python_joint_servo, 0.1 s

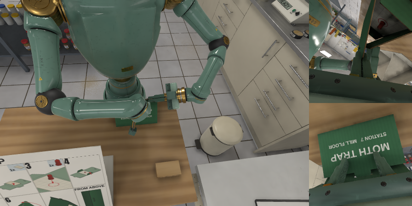R joints 62 18 -70 93 130 -127 132, 363 -32 90, -46 13 -88, -27 -96 0, 60. L joints 52 43 -70 100 149 -71 138, 355 44 127, -39 -87 -32, 88 -24 -42, 1. Torso joints 335. Base. Camera 713 -142 727, -47 27 -84, 39 92 8
right.servo_j([1.080, 0.312, -1.214, 1.620, 2.273, -2.210, 2.298])
right.gripper.move(0.060)
left.servo_j([0.904, 0.755, -1.224, 1.737, 2.605, -1.240, 2.404])
left.gripper.move(0.001)
torso.move(0.335)
base.move(0.000, 0.000, 0.000)

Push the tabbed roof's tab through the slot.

right.servo_j([1.086, 0.315, -1.212, 1.622, 2.272, -2.211, 2.297])
left.servo_j([0.902, 0.746, -1.227, 1.715, 2.621, -1.254, 2.405])
left.gripper.move(0.000)
